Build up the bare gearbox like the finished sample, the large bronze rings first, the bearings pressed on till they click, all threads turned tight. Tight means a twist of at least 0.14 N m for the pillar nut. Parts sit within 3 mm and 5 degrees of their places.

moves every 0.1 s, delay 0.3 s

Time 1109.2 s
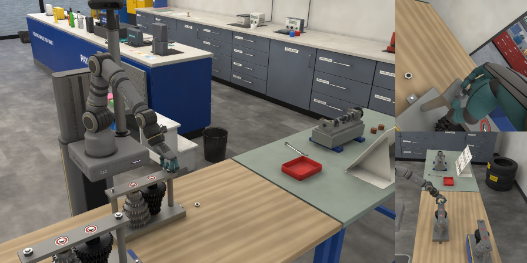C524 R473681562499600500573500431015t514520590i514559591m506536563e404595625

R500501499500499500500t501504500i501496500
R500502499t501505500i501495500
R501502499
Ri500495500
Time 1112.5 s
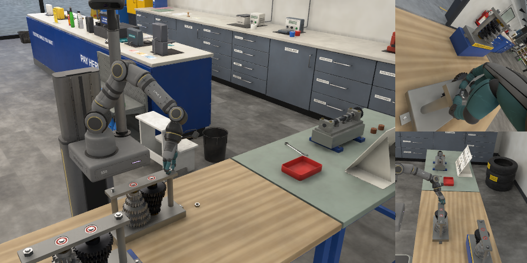C524 R474681562500600500463500407008t512525591i516554591m506537553e424602631

Rt503498500i498503500m500499507
Rt504499500m500499506
Ri499500500m500500505
Rt502500500
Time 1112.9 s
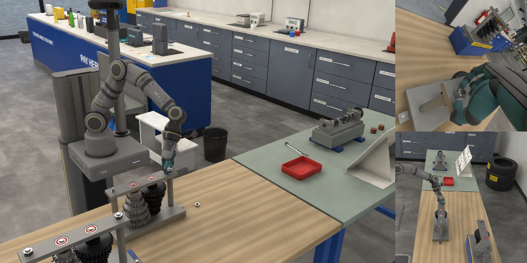C524 R473681562500600500462500407015t509520591i516558591m506537554e424602631

hold
hold
hold
R499500499500491500500
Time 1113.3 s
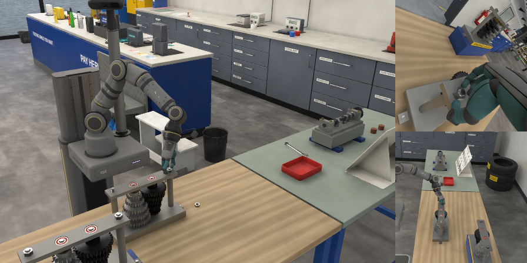C524 R473681562500600500462500407016t513519591i514560591m506536561e424602631

R500500499500481500500
R499500499501469500500
R500499499500461500500
R499499499500462500500
R500499500500469500500t501503500i500497500m499500501
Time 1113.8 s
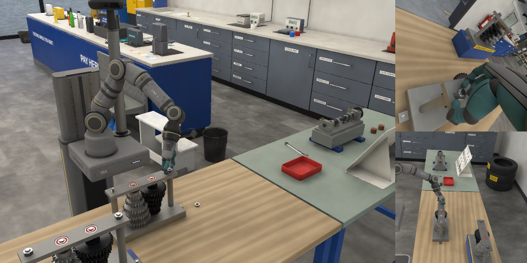C524 R473681562500600500471500404016t514519591i514560591m506536562e422601631

R500501499500481500500t501505500i501495500
R500502499
Ri500495500
Ri500495500
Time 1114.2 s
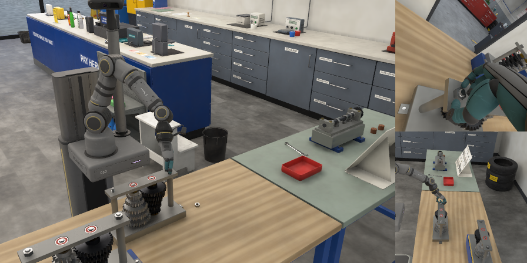C524 R473681562500600500515500401015t514520591i514559591m506536562e413597630

Rt500501500
Ri500501500
Rt500505497i501493497m500500499
R500501500501501500500t501513493i503486492m501500497
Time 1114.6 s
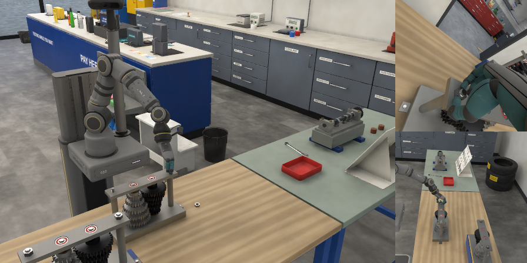C524 R473681562500600500523500403008t515524591i515553592m505536562e411596630

R500501499500505500500t502519489i504481488
R500501500500510500500t502518490m500500497
R500501500500516500500t502519490i503480488m500500497
R499501500500521500500
R499501500500524500500m500500497
R498501500500526500500t505519489
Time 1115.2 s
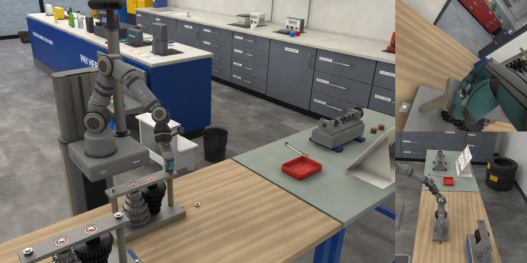C524 R473682562500600500518500402006t514526590i516553591m506536559e412597630

R497501500500526500500
R497501500500526500500m500500498
R496501500500526500500
R496501500501526500500t510520488m500501498
